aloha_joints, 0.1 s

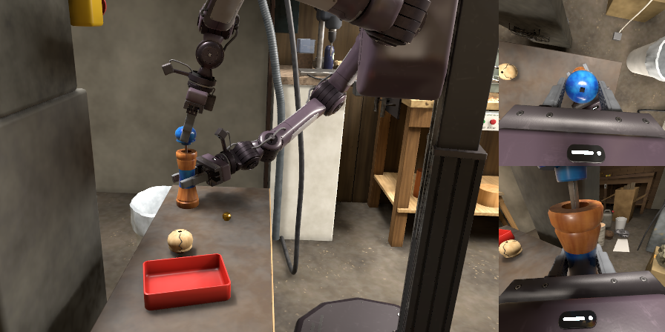R joints 32 12 -77 68 14 3 -141, 553 168 793, 62 76 -17, 77 -63 0, 40. L joints 109 30 -120 101 -67 -4 -2, 541 154 916, 28 9 -96, 32 -95 0, 53. Torso joints 714. Base. Camera 101 1130 1195, 25 -91 -32, -96 -28 3
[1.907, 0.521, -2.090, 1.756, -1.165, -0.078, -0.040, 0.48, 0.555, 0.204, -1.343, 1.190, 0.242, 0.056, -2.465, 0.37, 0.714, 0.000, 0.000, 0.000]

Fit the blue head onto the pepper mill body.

[1.863, 0.514, -2.105, 1.740, -1.132, -0.115, -0.046, 0.39, 0.555, 0.204, -1.343, 1.192, 0.242, 0.056, -2.465, 0.28, 0.714, 0.000, 0.000, 0.000]
